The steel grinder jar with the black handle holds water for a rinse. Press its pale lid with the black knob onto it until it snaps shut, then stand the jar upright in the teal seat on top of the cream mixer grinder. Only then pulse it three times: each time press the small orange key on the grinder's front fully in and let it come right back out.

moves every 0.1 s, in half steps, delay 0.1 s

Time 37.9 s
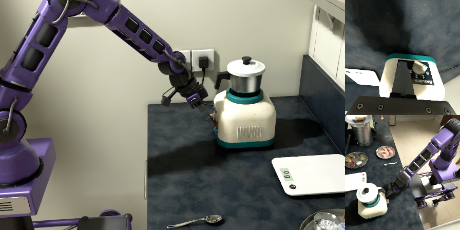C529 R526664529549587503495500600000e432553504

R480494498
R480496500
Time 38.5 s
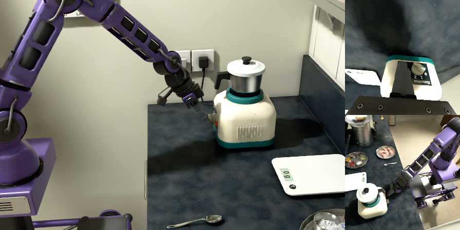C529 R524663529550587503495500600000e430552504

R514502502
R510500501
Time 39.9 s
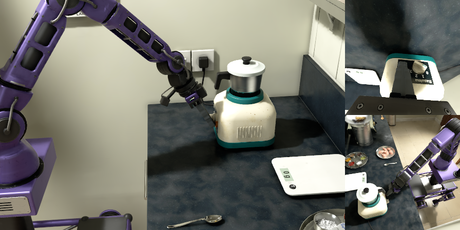C529 R526663529549587503495500600000e431552504

hold
hold
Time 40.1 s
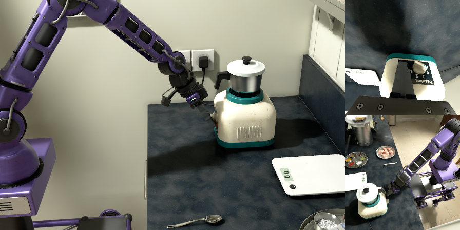C529 R526664529549587503495500600000e432553504

R506496501
R492496499
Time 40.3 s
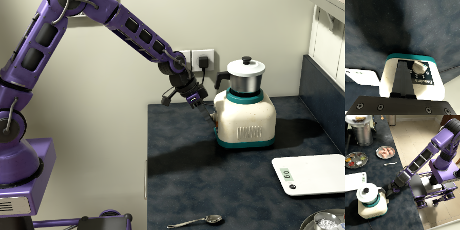C529 R526664529549587503495500600000e431552504

R480496498
R482496500
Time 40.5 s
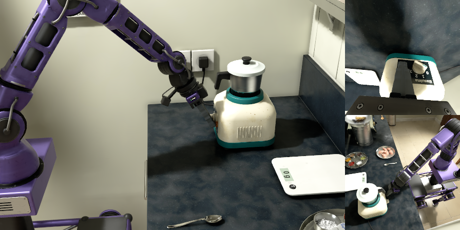C529 R525663529549587503495500600000e430551504

hold
R498500500
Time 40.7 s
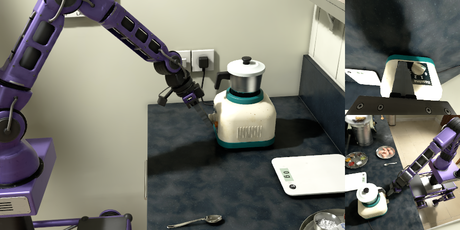C529 R523663529550587503495500600000e429551505

hold
R494498499
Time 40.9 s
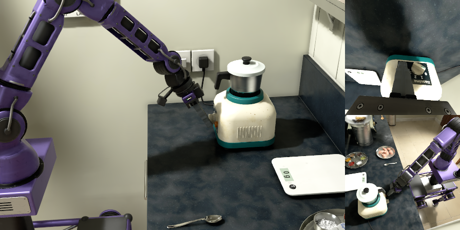C529 R523663529550587503495500600000e429551505

R472488499
R444472498500500500540
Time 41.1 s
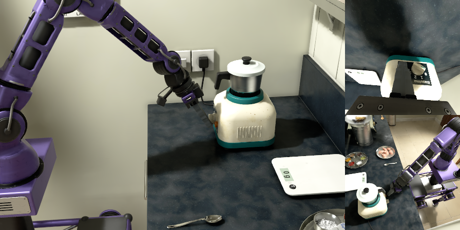C529 R522663529550587503495500600000e427549504

R430452496500500500540
R430438496498500500540
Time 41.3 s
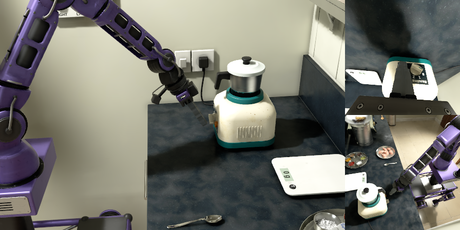C529 R515659529550587503495500600009e419545502

R446444496498500500540
R464460498500500500540
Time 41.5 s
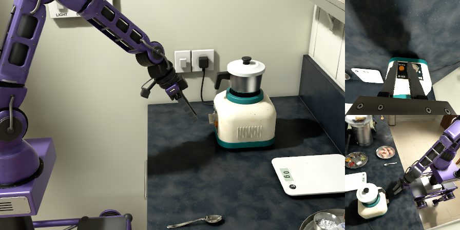C529 R508652528550586503494500600038e412541499

R484482498500500502535
R494494499
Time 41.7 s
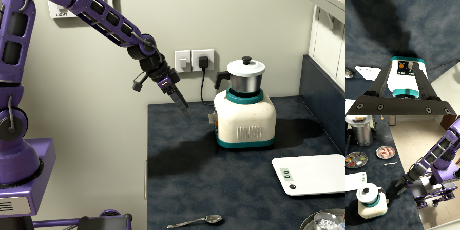C529 R505648528550586503494500600067e409540497

hold
hold
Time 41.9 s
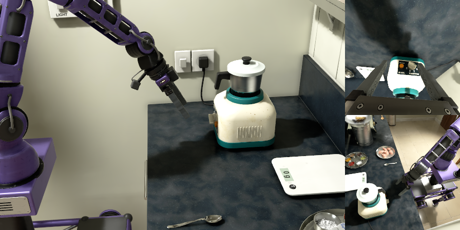C529 R504648528550587502494500600080e409540497

hold
hold
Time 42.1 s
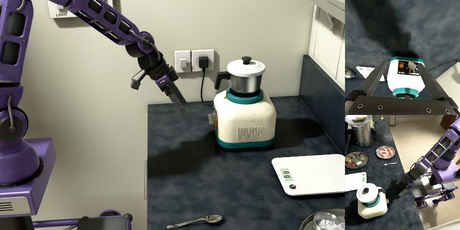C529 R504648528550587502494500600080e409540497

hold
hold
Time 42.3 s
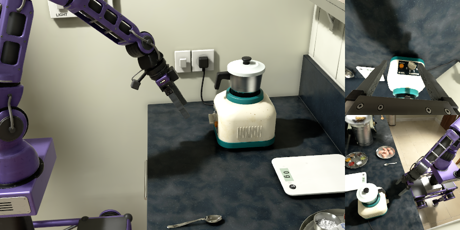C529 R505648528550587502494500600080e409540497

hold
hold
